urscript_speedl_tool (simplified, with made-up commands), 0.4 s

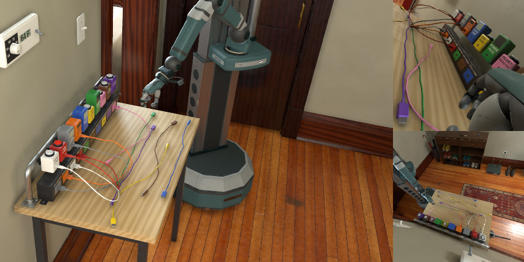R -97 1144 1892, -12 97 -23, -72 -24 -65, 17, tips 17 25 107, 17 70 107, 6 43 74. Base. Camera 1216, 6 55 83, 99 -11 0

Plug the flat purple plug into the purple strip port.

speedl(in_tool([0.065, -0.047, 0.037, 0.04, 0.74, 0.92]), a=5)
rq_move(210)
set_thumb([0.000, 0.000, 0.000])
set_index([0.000, 0.000, 0.000])
set_middle([0.000, 0.000, 0.000])
set_base([0.000, 0.000, 0.000])
